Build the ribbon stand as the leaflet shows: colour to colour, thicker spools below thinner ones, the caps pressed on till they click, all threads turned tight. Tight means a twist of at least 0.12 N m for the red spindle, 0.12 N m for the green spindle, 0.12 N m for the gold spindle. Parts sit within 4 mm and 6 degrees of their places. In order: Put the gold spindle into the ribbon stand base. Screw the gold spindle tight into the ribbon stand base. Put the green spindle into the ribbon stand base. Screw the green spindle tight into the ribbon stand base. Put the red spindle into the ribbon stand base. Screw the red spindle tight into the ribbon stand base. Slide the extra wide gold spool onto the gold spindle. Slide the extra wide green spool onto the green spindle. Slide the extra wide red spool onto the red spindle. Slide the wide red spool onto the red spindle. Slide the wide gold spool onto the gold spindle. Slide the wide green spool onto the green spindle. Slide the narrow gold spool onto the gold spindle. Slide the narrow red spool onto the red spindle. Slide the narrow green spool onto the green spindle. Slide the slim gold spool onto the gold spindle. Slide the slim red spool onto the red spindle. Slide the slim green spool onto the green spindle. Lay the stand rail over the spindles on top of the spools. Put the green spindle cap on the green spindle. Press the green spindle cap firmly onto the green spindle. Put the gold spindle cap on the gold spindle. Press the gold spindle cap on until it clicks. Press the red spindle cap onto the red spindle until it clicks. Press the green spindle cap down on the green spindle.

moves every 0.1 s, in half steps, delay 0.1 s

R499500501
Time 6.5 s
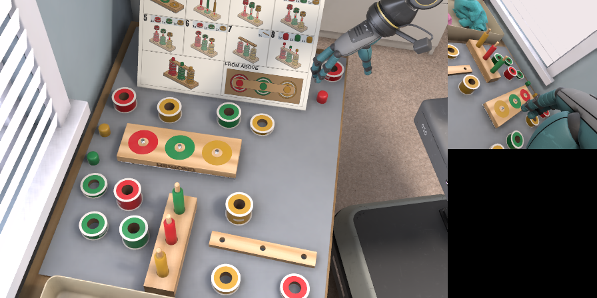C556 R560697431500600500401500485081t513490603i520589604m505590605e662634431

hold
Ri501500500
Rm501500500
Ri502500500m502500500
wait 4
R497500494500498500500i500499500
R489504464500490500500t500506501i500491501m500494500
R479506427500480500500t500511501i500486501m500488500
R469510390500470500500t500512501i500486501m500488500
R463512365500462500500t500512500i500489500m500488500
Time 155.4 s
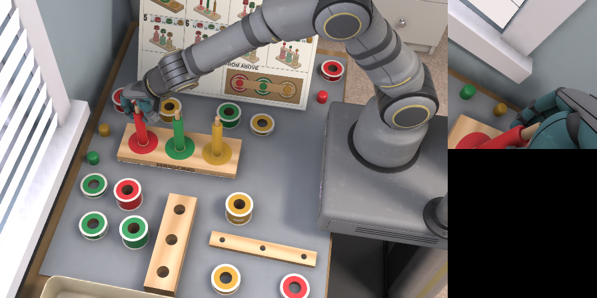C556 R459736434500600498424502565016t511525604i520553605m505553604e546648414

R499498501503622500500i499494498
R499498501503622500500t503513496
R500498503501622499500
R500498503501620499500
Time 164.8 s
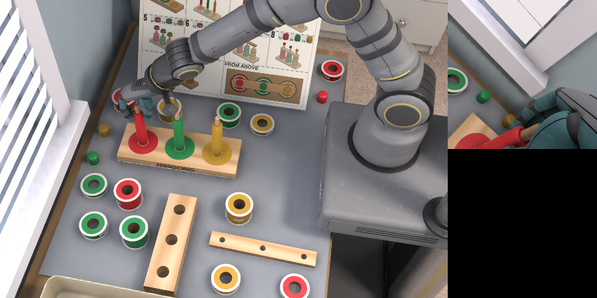C556 R459737434500600499403500523016t513524604i520553605m506552605e550645428

R500500500499554499500t501513496i499493498m499494498
R500500500500584500500m500494498e481512411
R499498501503604500500
R499498501503616500500
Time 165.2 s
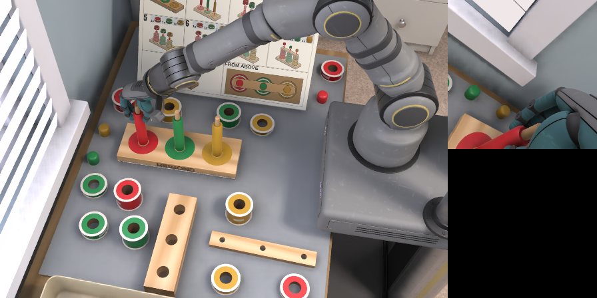C556 R459737434501600498419502558015t512525604i520552605m505552605e548647416

R499498501503620500500
R500498503503622500500
R501498501503622500500
R500498500501622499500
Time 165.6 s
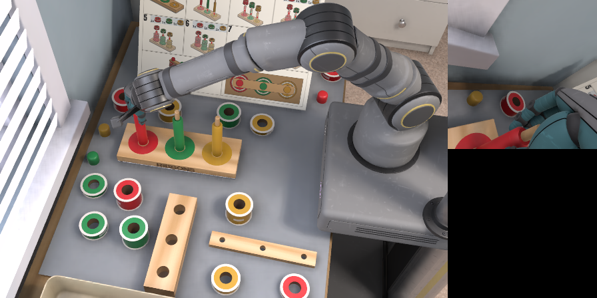C556 R459737434500600499474501597015t511524604i520551605m505551605e540656407

R500498500500620500500
R500500500500610500500
R501500501500594500500t504513496
R501500501499562499500
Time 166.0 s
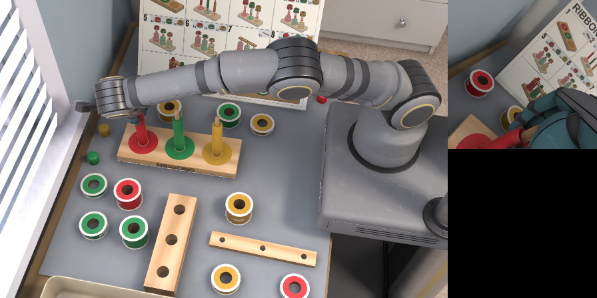C556 R459737434499600500537500593015t511525604i520551605m505552605e529672407

R501500501499532499500
hold
hold
hold
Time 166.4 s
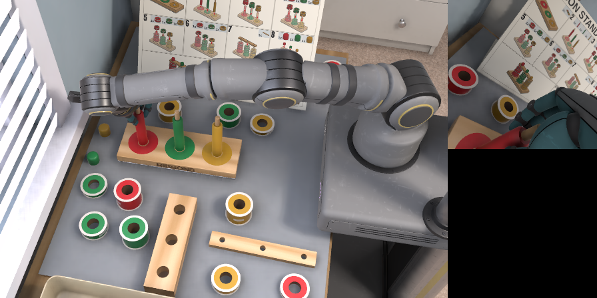C556 R459737434499600500550500587015t512525604i520552605m505552605e527678409

hold
Rt502507499i499497499m500497499
R499500501499500499500t499500500i500499500m500499500
Rt500499500i500501500m500501500
R499498501499496499500t500499500i500502500m500502500
R499498501500474500500t501498500i500502500m500502500
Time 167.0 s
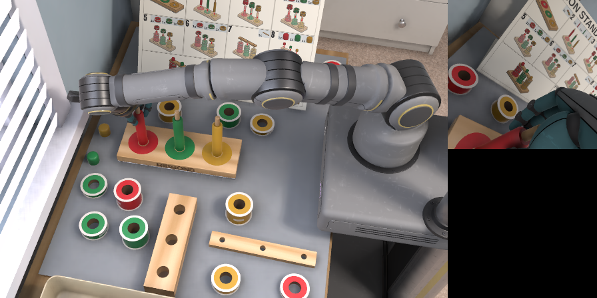C556 R459737434500600499549500587018t511523604i520553605m505553605e526678409

R500498503500446500500t501497500i500503500m500503500
R501498501500416500500t501494500i500507500m500507500
R503498500500396500500t501496500m500507500
R503498500499386501500m500504500
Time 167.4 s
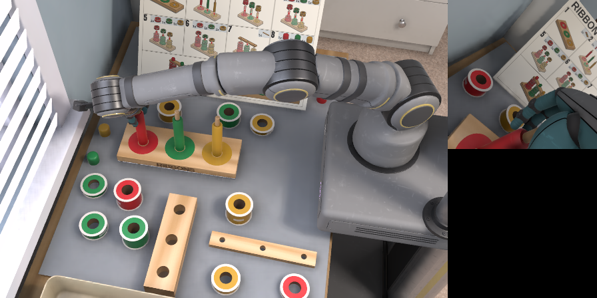C556 R459737434500600499520500598026t512519604i520558605m505558605e530670406

R503498500499380501500
R503500500499380501500
R503500500499380501500
R501500499499380501500
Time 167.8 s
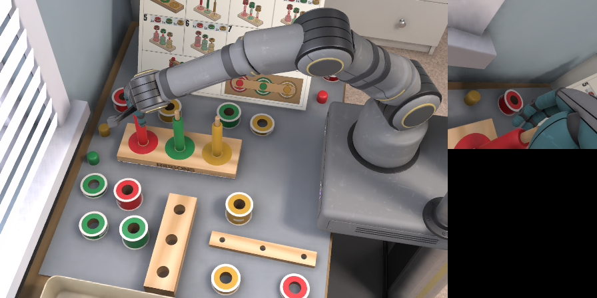C556 R459737434501600499446501584031t513518604i520561605m505561605e544651408

R501500499499382501500
R500500500499392501500
R500498503499408501500
R498494504497438503500
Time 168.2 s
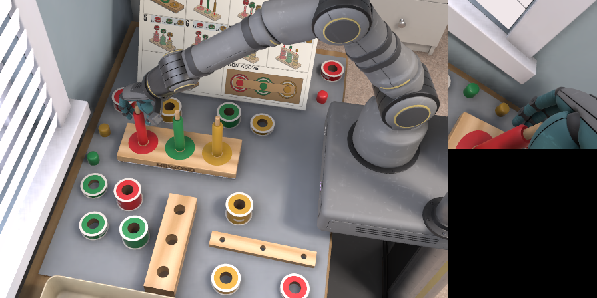C556 R460737433502600500407502536031t513518604i520561605m505561605e549646421

hold
R497496503
R499500501499498501500
R499500501
